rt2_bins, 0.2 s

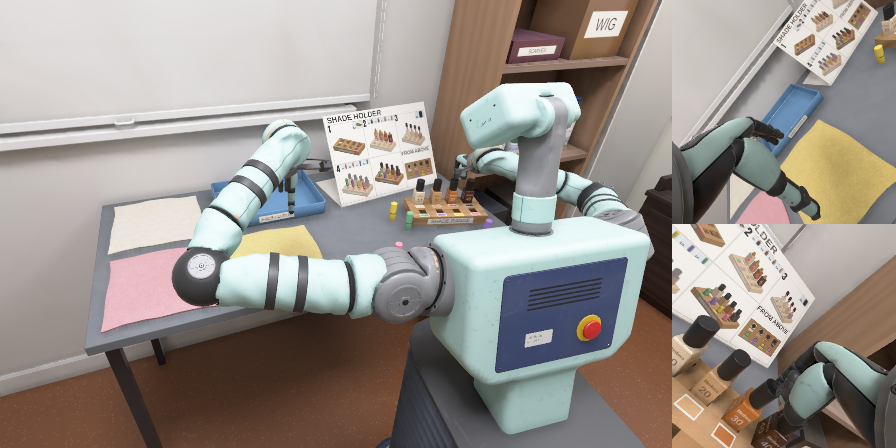R 656 -209 125, 31 -4 -95, 94 -14 31, 0, tips 17 37 68, 14 40 105, 6 37 63. L 450 364 231, 0 0 -100, -100 0 0, 81, tips 13 10 103, 18 -89 104, 3 -89 105. Base. Camera -341 476 707, 79 -23 -56, -25 -97 4

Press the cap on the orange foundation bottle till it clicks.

0 128 128 125 128 128 128 255 128 128 128 128 128 128 128 128 128 128 128 128 128 128 128 0 128 128 128 128 128 128 128 128 128 128 128 128
